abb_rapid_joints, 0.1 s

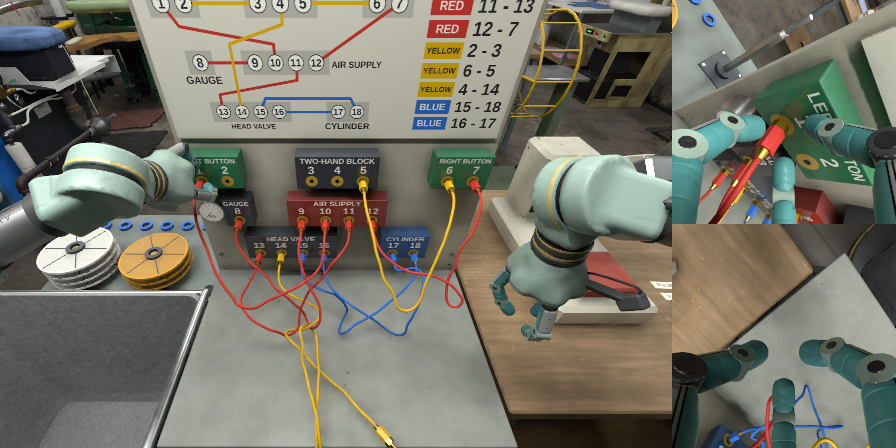R joints 83 57 -76 126 134 -132 7, 404 -290 1099, 5 -13 -99, -33 93 -14, 28, tips 0 -22 147, 19 11 147, -19 11 147. L joints 69 51 -58 119 63 -94 -93, 627 264 1200, 85 0 -53, 53 -1 85, 33, tips 0 25 146, 21 -12 147, -21 -13 147. Torso joints 490. Base. Head 0 40. Camera 110 0 1534, 76 0 -65, 0 -100 0
T_ROB_R: MoveAbsJ [82.9,56.8,-76.4,126.5,134.0,-131.6,6.6], vmax, fine, tool0;
T_ROB_R: g_MoveTo 27.5;
T_ROB_R: Set_thumb [0.0,-22.0,146.5];
T_ROB_R: Set_index [18.8,10.8,146.7];
T_ROB_R: Set_middle [-18.8,10.6,146.9];
T_ROB_L: MoveAbsJ [68.6,51.4,-58.3,119.1,63.0,-94.4,-92.7], vmax, fine, tool0;
T_ROB_L: g_MoveTo 33.2;
T_ROB_L: Set_thumb [0.0,25.1,146.3];
T_ROB_L: Set_index [20.7,-12.4,146.8];
T_ROB_L: Set_middle [-21.1,-12.8,147.1];
Set_torso [489.7];
Set_base [0.0,0.0,0.0];
Set_head [0.1,40.3];

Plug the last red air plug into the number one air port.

T_ROB_R: MoveAbsJ [82.9,56.8,-76.4,126.6,134.0,-131.6,6.7], vmax, fine, tool0;
T_ROB_R: g_MoveTo 27.7;
T_ROB_R: Set_thumb [0.0,-22.1,146.6];
T_ROB_R: Set_index [18.9,11.1,146.8];
T_ROB_R: Set_middle [-19.3,11.2,147.1];
T_ROB_L: MoveAbsJ [71.8,52.5,-59.1,128.4,74.2,-107.5,-75.8], vmax, fine, tool0;
T_ROB_L: g_MoveTo 34.0;
T_ROB_L: Set_thumb [0.0,26.0,147.3];
T_ROB_L: Set_index [20.9,-12.7,146.8];
T_ROB_L: Set_middle [-20.1,-11.7,147.1];
